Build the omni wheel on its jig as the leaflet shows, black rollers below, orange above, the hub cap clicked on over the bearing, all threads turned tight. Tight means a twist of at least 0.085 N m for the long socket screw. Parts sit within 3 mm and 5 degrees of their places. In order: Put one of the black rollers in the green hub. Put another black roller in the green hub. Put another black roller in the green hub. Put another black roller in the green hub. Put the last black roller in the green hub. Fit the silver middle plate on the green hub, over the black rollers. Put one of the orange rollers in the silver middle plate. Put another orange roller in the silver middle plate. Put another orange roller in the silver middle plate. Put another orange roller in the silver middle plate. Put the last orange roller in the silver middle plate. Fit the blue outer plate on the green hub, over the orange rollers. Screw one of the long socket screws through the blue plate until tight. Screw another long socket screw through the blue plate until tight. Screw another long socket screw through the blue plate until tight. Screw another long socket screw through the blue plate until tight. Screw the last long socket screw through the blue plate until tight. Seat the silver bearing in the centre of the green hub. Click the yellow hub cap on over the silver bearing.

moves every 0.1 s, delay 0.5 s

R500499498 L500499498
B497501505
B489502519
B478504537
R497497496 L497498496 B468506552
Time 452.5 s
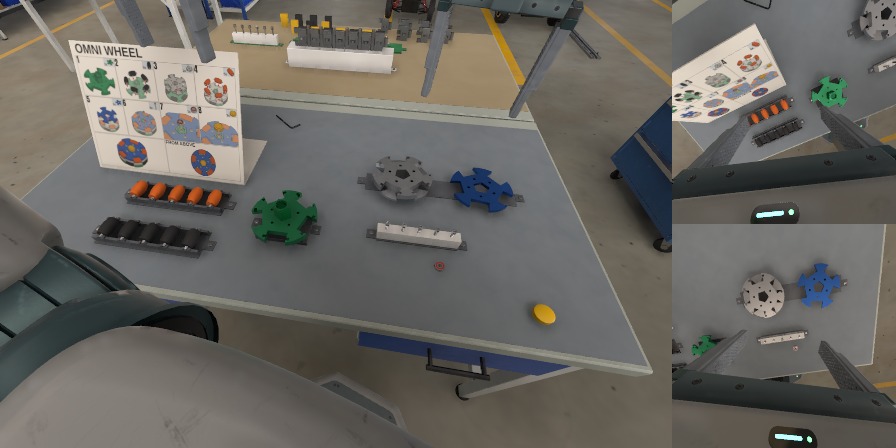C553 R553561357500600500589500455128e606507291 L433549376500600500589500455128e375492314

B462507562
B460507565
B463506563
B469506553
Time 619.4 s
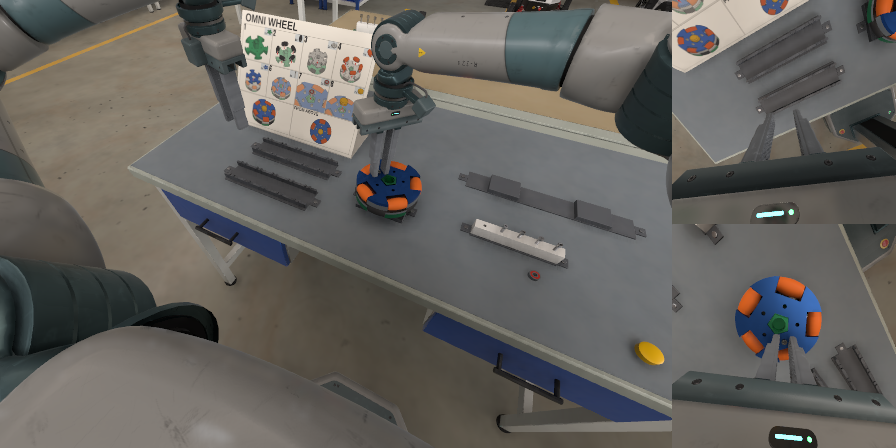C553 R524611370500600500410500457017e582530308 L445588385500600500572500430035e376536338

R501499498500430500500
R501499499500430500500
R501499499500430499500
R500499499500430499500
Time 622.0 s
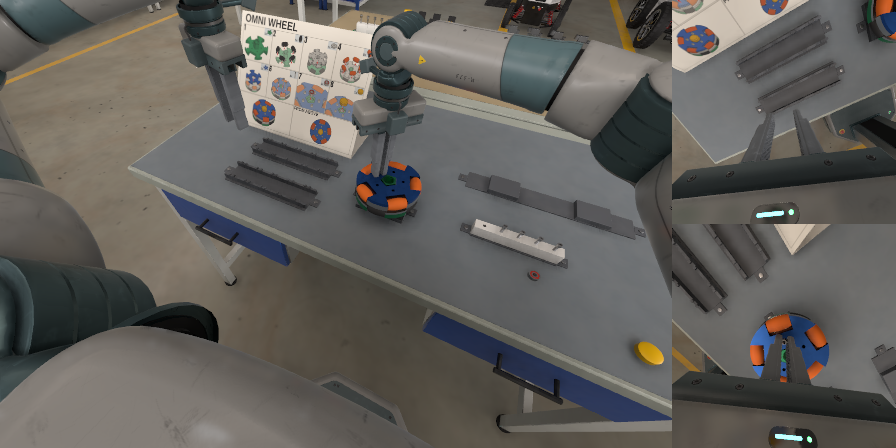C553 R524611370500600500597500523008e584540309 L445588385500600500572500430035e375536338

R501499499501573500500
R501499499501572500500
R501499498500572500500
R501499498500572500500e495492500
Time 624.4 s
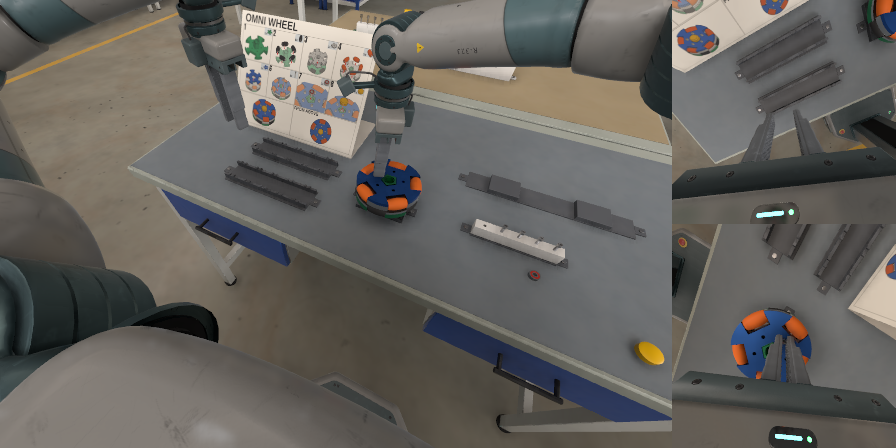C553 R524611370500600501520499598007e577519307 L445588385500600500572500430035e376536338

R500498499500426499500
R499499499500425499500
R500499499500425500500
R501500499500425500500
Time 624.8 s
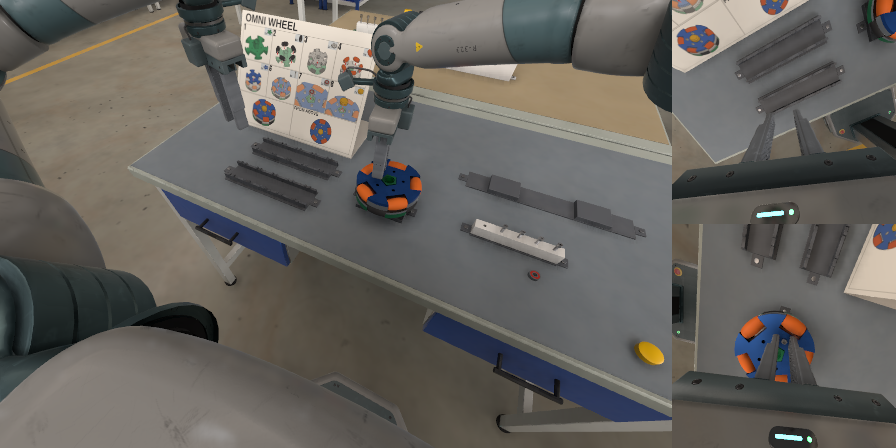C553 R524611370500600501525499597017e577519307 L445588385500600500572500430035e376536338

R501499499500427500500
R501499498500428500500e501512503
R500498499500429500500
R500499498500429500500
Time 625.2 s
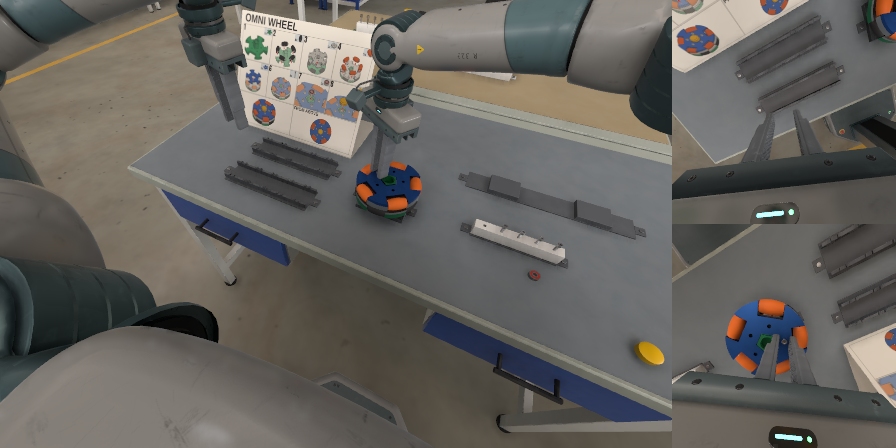C553 R524611370500600500443500582017e580524307 L445588385500600500572500430035e376536338

R500499498500429500500
R500499499500428500500
R501499499500428500500
R500499499500429500500
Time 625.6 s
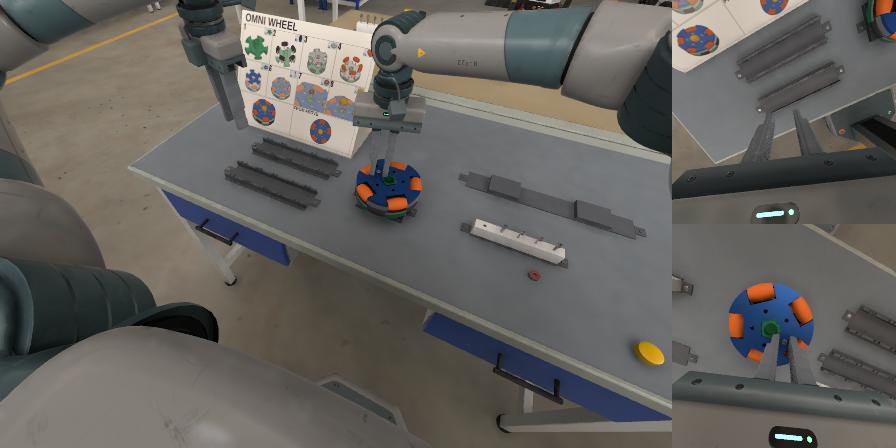C553 R524611370500600500400500509017e582529308 L445588385500600500572500430035e375536338

R501499499500429500500
R500499498500429500500
R501500498500429500500
R500499498500429500500
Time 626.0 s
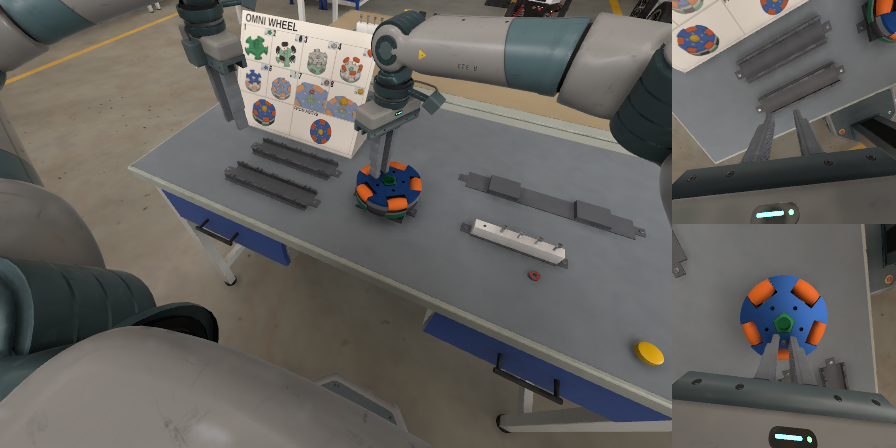C553 R524611370500600500427500432017e583532308 L445588385500600500572500430035e375536338

R501499499500429499500
R500499499500429500500
R500499499500435500500e497503501
R501499498500456500500
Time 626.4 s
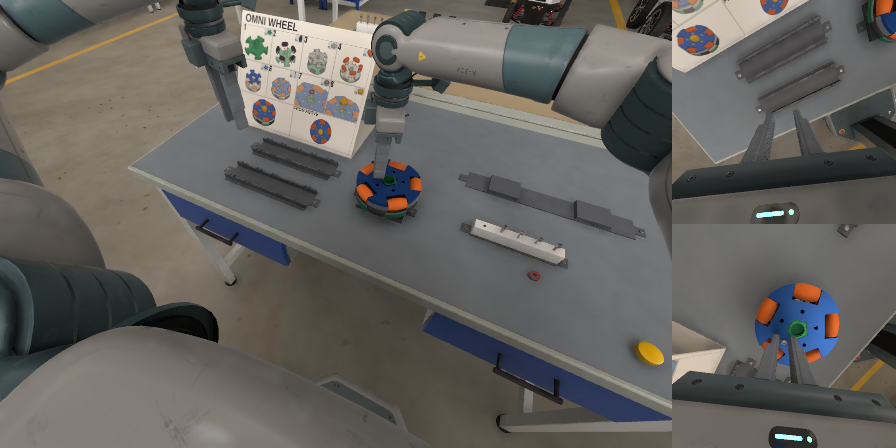C553 R524611370500600500503500400017e584536309 L445588385500600500572500430035e375536338

R501498499501478500482
hold
hold
R501499498500501500500
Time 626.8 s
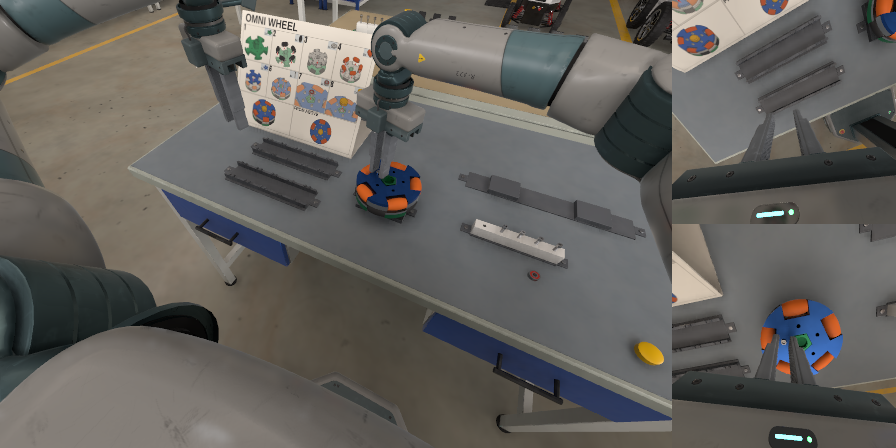C553 R524611370500600500576500435017e584538309 L445588385500600500572500430035e375536338

hold
hold
hold
hold
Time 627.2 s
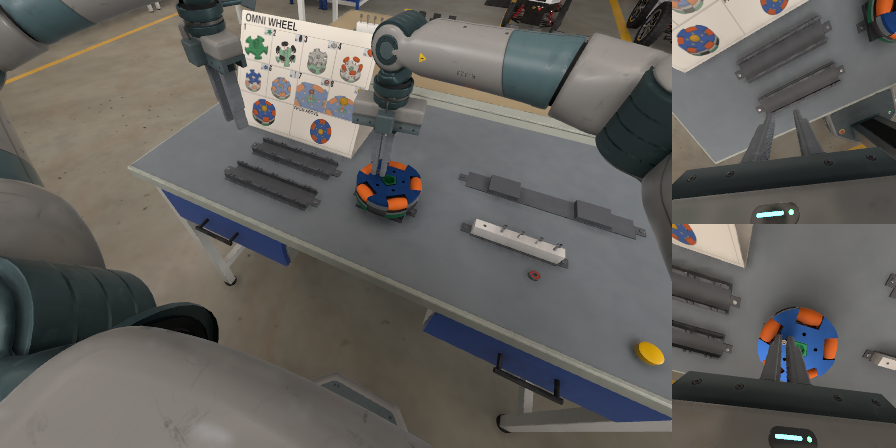C553 R524611370500600500595500469008e584538309 L445588385500600500572500430035e376536338

R501499498500523500500
R501499498500547500500
R501499498500566500500
R501499498500571500500
R501499498500572500500
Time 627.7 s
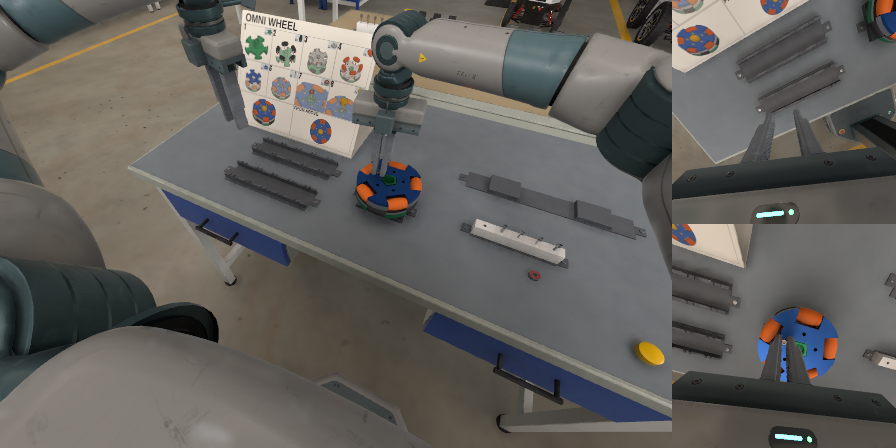C553 R524611370500600500595500468008e584538309 L445588385500600500572500430035e376536338

R501499498500572500500
R501499498500573500500
R501499498500573500500
R501499498500573500500
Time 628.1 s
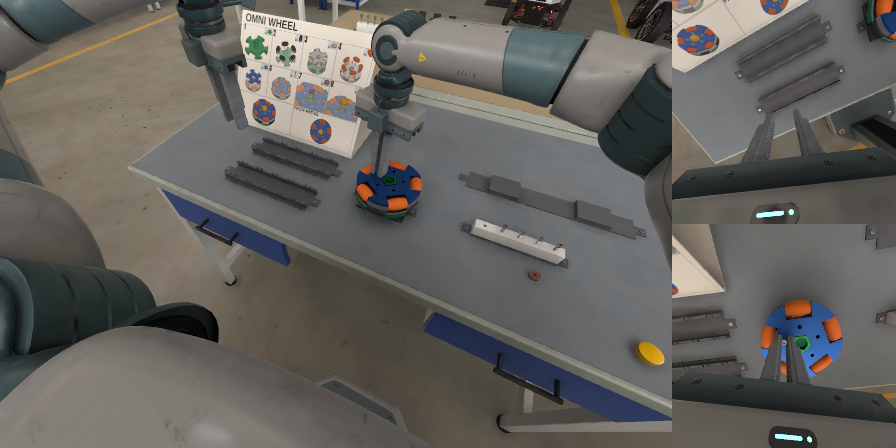C553 R524611370500600500566500425008e584537309 L445588385500600500572500430035e376536338

R501499498501572500500
R501499498501572500500e495491500
R501499498500572500500
R501499498500573500500
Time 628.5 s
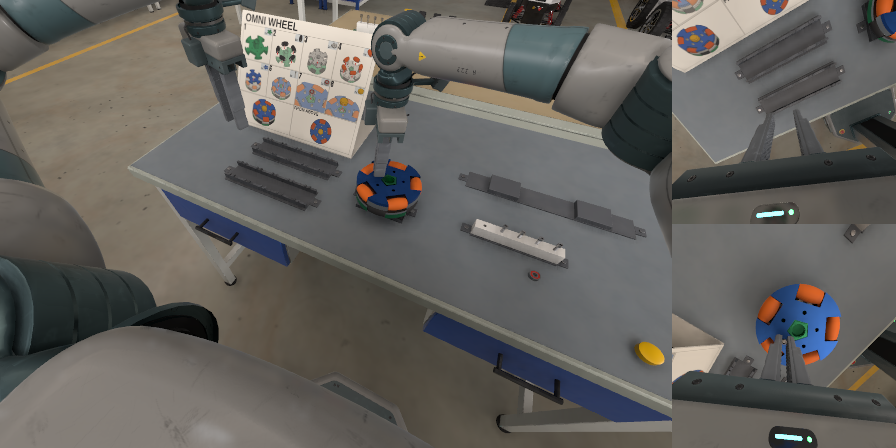C553 R524611370500600500488500401008e584535309 L445588385500600500572500430035e376536338

R501499498500573500500
R501499498500573500500
R501499499500573500500e491488500
R501499499500572500500
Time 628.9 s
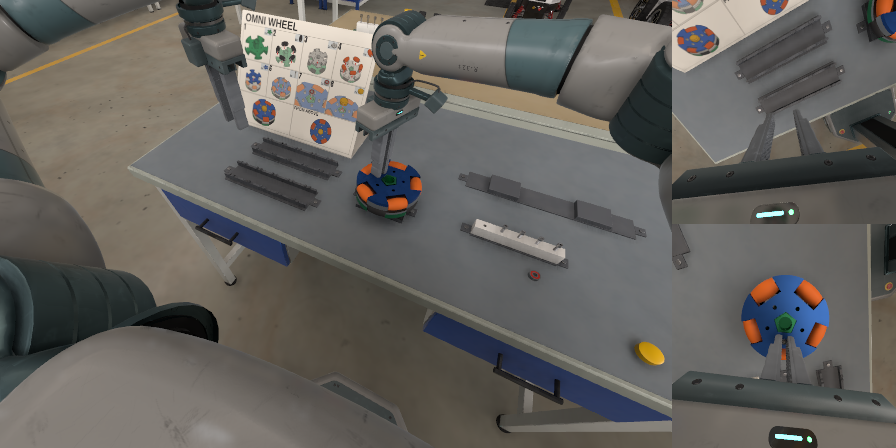C553 R524611370500600500418500443008e583532308 L445588385500600500572500430035e376536338

R501499499500572500500
R501499499500567500500
R501498499500547500500
hold
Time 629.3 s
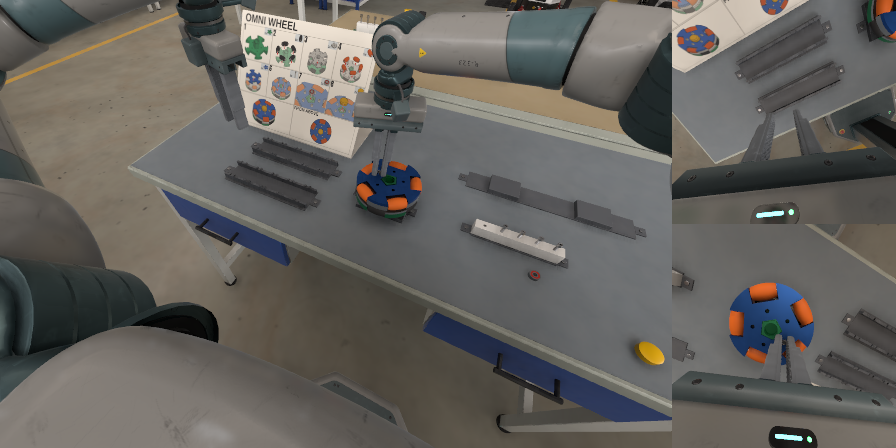C553 R524611370500600500403500525008e582529308 L445588385500600500572500430035e376536338

R501498498
hold
hold
R501498498500504500500
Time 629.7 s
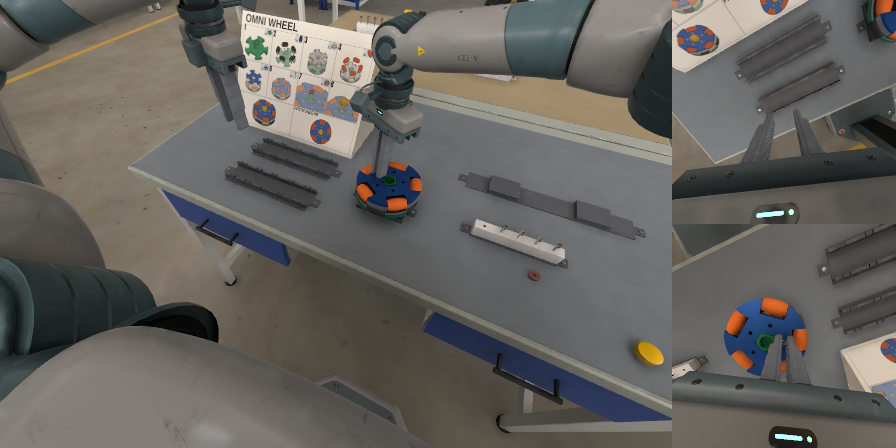C553 R524611370499600500452500588008e580524308 L445588385500600500572500430035e376536338

R501498498500524500500
R501498498500544500500
R500498498500541500500
R500498498500525500500
hold
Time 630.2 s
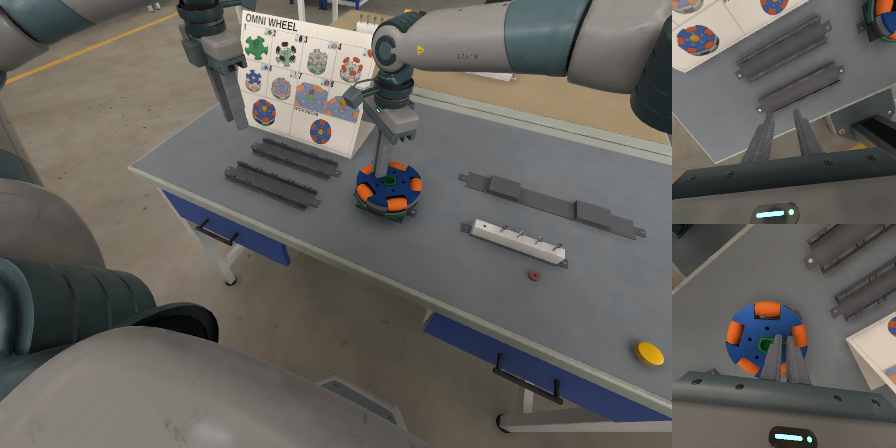C553 R524611370500600500463500593008e579523307 L445588385500600500572500430035e376536338

hold
hold
hold
R500498498500522500500
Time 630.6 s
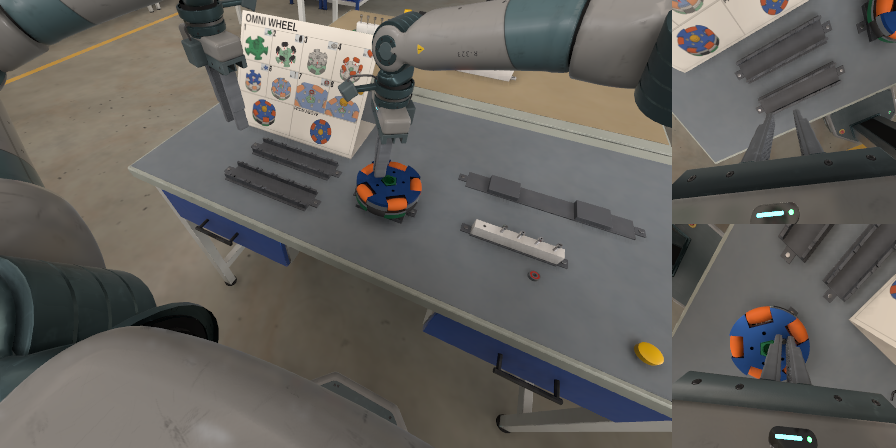C553 R524611370500600500498500600008e578521307 L445588385500600500572500430035e376536338

R500498498500541500500
R501498498500539500500
R501498498500523500500
hold
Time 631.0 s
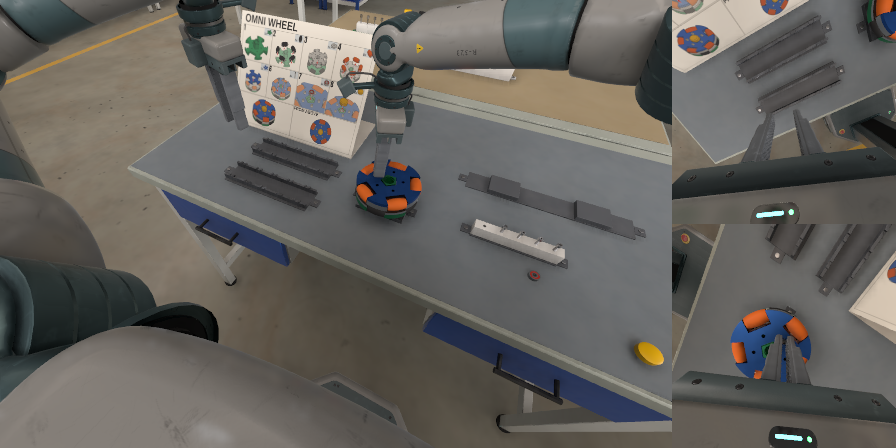C553 R524611370500600500506500600008e578521307 L445588385500600500572500430035e375536338

hold
hold
hold
R501498498500497500510
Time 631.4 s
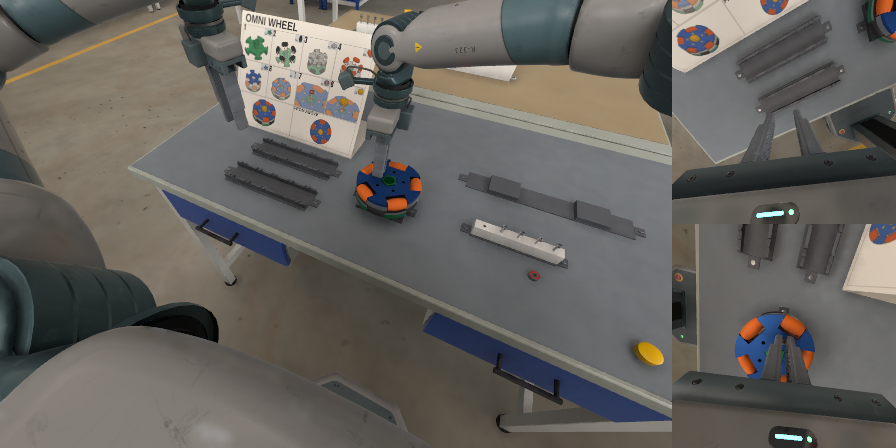C553 R524611370500600500541500591008e577519307 L445588385500600500572500430035e376536338

R500498498500477500509
R500499498501453500500
R500500499500435500500
R501500499500428500500
R501499499500427499500
